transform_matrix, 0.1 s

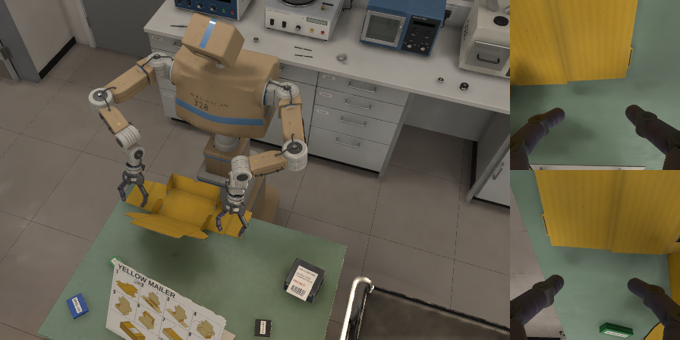R 508 -218 916, 41 0 -91, 0 100 0, 68, tips 0 -42 146, 0 43 147. L 509 212 917, 41 0 -91, 0 100 0, 65, tips 0 41 146, 0 -41 147. Base. Camera 1348 584 2506, -58 -19 -79, -32 95 1
right matrix: -0.914 0.005 0.406 0.508 0.004 1.000 -0.003 -0.218 -0.406 -0.001 -0.914 0.916; gripper: 0.068; thumb: 0.000 -0.042 0.146; index: 0.000 0.043 0.147
left matrix: -0.912 0.003 0.411 0.509 0.002 1.000 -0.003 0.212 -0.411 -0.002 -0.912 0.917; gripper: 0.065; thumb: 0.000 0.041 0.146; index: 0.000 -0.041 0.147
base: 0.000 0.000 0.000

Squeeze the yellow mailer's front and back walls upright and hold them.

right matrix: -0.915 0.006 0.403 0.507 0.004 1.000 -0.005 -0.218 -0.403 -0.003 -0.915 0.923; gripper: 0.066; index: 0.000 0.041 0.147
left matrix: -0.914 0.002 0.407 0.507 0.002 1.000 0.000 0.212 -0.407 0.000 -0.914 0.924
